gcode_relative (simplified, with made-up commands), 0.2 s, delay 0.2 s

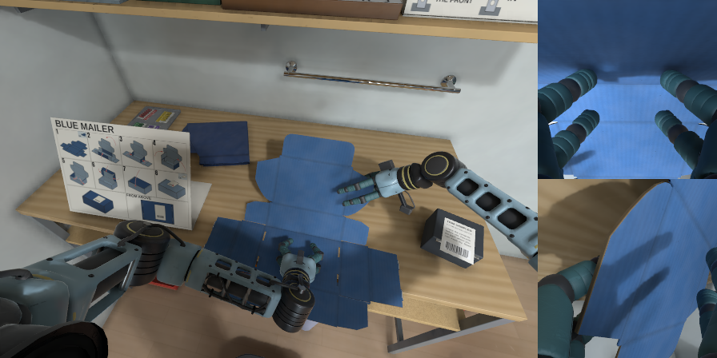R 613 -128 954, 24 62 -75, -79 57 22, 57, tips 19 -7 131, 19 66 131, -19 67 131, -19 -8 131. L 432 1 860, 80 0 -60, 0 100 0, 46, tips 18 32 131, 19 -30 131, -19 -31 131, -19 31 131. Base. Camera 129 17 1496, 64 16 -75, 24 -97 0

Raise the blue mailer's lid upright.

T1 G91 G1 X-35.2 Y4.5 Z17.9 A-4.4 B-1.5 C10.2 S57.4
T1 M100 (ring) 0.0 -2.7 0.7
T2 G91 G1 X0.0 Y0.0 Z0.0 A0.0 B0.0 C0.0 S46.8
